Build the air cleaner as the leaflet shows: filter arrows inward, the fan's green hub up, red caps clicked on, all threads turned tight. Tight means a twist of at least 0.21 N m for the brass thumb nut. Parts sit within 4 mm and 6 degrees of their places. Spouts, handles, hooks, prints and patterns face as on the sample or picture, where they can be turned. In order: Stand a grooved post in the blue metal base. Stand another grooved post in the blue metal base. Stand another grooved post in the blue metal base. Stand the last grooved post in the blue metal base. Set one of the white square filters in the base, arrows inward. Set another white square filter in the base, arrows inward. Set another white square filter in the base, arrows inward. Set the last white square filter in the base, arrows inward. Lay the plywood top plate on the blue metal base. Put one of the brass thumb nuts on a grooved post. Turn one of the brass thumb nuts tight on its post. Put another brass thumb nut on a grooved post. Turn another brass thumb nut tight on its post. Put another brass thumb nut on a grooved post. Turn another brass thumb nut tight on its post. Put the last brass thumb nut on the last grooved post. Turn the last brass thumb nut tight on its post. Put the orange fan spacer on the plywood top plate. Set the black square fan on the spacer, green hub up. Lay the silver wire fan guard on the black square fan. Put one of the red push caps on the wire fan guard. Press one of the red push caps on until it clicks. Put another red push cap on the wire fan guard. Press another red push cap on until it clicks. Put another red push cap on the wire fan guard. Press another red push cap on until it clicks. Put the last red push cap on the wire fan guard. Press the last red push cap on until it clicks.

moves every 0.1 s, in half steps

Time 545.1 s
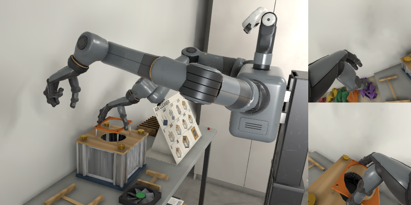C517 R463618541484598488409490540096t517479618i529605624m506612623r482611619e549551606 L430577478501600501597500477044t517483623i526423624m506423625r487460567e530542424

R504498500488498508500
R503498501492498506500r500498501
Rt499502500
hold
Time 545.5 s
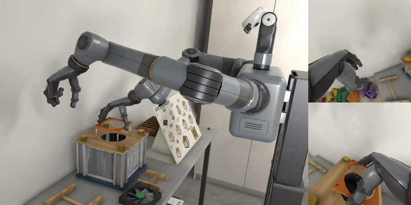C517 R464618541480597483409489540096t517480617i529605624m506612623r482612619e551553609 L430576478501600501597500477044t517483623i526423624m506423625r487460567e530542424

hold
Rt499504502i500500499r500496501
R502500499t499506503i500499500m500495501
R502506499499500503500
R502514499497500504500t500506502m500494501r500498501
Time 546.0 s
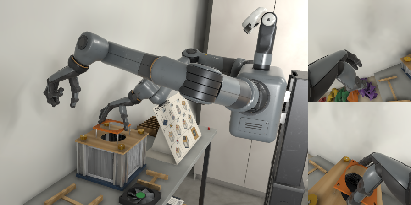C517 R464618540480596483409488540096t516484620i529601625m506608624r482609620e551554609 L430576478501600501597500477044t517483623i526423624m506423625r487460567e530542424

R501518502t501500500i501509496m500503498r500502499
R501518502498500501500e501502502
Rt500498500m500503499e499500498
hold
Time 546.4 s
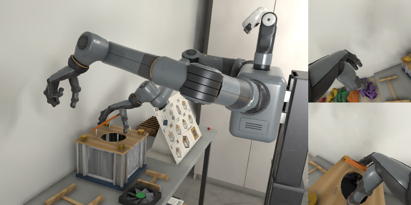C517 R464621541478596482409487540096t517484620i529605624m506611622r482611619e551555610 L430577478501600501597500477044t517483623i526423624m506423625r487460567e530542424

Ri501506497
Rm500499500
Ri501506497 Lt500497500i500501500m500502500
R500486500 Lt500495500i500504500m500505500
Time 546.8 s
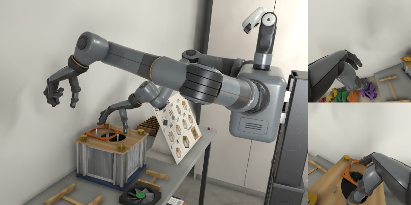C517 R464621541478596481409487541096t517484620i529607623m506611623r482611619e551555610 L430576478501600501597500477044t517483623i526423624m506423625r487460567e530542424

R500468500
R504452505 Lt500499500i500500501m500501500
R507444510502498499500 Lt500493499i500503500m500503499r500500499
R519446531505496496500e524456528 Lt500501500i500501500m500501500r500500501
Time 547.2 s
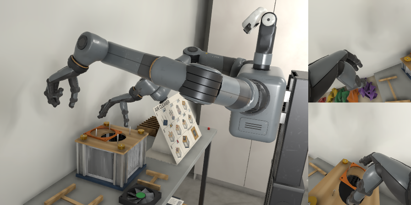C517 R464612541479596482409487540096t517484620i529608623m506611622r482611619e552550612 L430577478501600501597500477036t517478623i526425625m506427625r487460566e530542424

R536450556507496492500 L501500502t500495499i500504499m500504499r500500499
R547456571509494491500 L507504514498502496500t500502501i500501500m500499500r500500501
R552462577508492489500 L514510533497504493500m500499500
R556470580510492489500e562464557 L518516558496504486500
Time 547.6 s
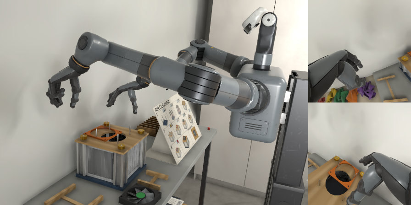C517 R474602556485598487407491535096t517484620i529608623m506611622r482611619e562542623 L432578481503600499597497476033t517477624i526428625m506428624r487460567e528542425

R559476578510492489500e566464551 L524524575493506481500
R561482577512492488500e570470549 L529528584492508477500
R564486578512492488500 L529530590492508477500
R561486573510492489500 L531532594492510477500
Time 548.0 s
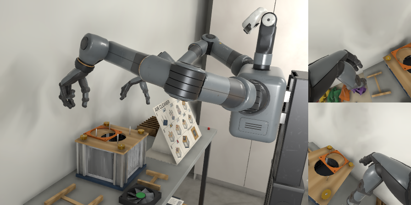C517 R485598571492599493405495530096t517484620i529608623m506611622r482611619e577536634 L437583496517598494594482472034t517478624i526428625m506428624r487460567e519543435

R558488566510492489500 L533532593492510477500
R545492552508494489500 L533530593492508477500e459502573
R530494535506496493500 L530532592491508476500e463502580
R515498517 L530532592491510476500
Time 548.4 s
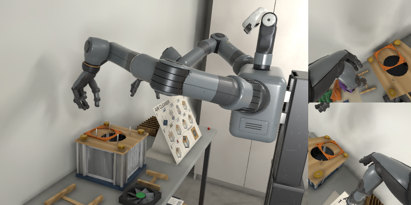C517 R497596584500600499403500524096t517484620i529608623m506611622r482611619e589534640 L446590519535592485586462467034t517478624i526428625m506428624r487460567e510544451

L530534592492510477500
R500500500 L530534592492508477500
L534534590493508477500
L537538573493508481500
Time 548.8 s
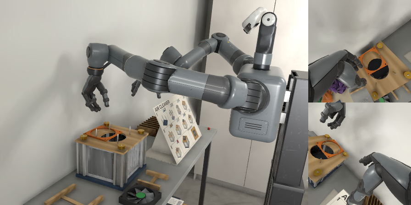C517 R498596585500600500403500524096t517484620i529608623m506611622r482611619e590534640 L452597536548585477577447465034t517478624i526428625m506428624r487460567e505548471

R500500500 L538544548496506486500
L534542519498502492500e496512511
L524534500e500504487
L514520493500500500500
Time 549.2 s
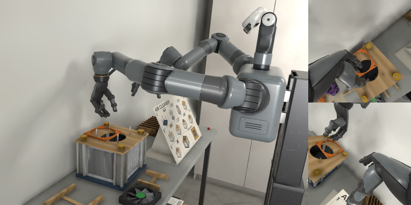C517 R498596585500600500403500524096t517484620i529608623m506611622r482611619e590534640 L460606545555579473570439464034t517478624i526428625m506428624r487460567e504551475

hold
hold
hold
hold
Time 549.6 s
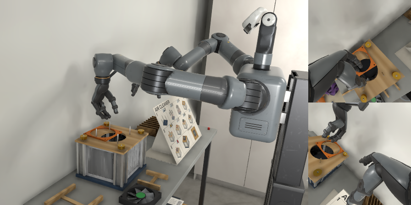C517 R498596585500600500403500524096t517484620i529608623m506611622r482611619e590534640 L461607545555579473570439464034t517478624i526428625m506428624r487460567e504551475

L501504497503500505500t500497500i500502500m500501500
L503508496506500513500t500497499i500501500
L506514493511502519500t501489498i500505499m500504499r500500498
L510518493514502524500t500498500i500503500m500503500r500500499
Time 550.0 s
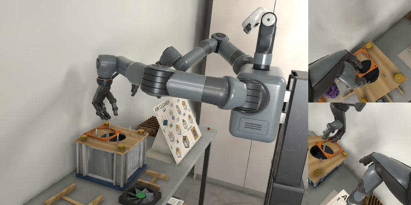C517 R498596585500600500403500524096t517484620i529608623m506611622r482611619e590534640 L461609544548585476575447461028t517474623i526430624m506429624r487460567e505551469

L512522492516502528500t500494499i500503500r500500499
L509522491516502530500t500503501i500500501r500500501
L509524491516502530500
L512524492516502530500
